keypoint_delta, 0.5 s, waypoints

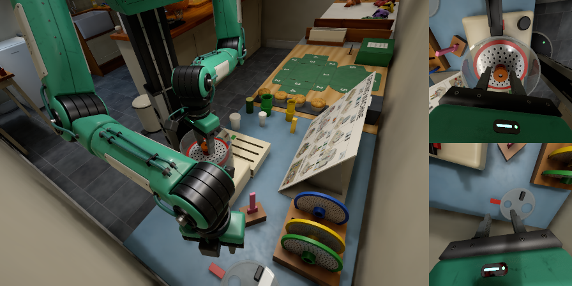R -49 456 158, 0 100 1, 98 0 -18, 44. L -82 422 430, 0 100 0, -66 0 76, 43. Base. Camera 628, -9 69 72, 99 13 0

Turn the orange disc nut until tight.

R501500500 L500500500508499492494499508 B500500500
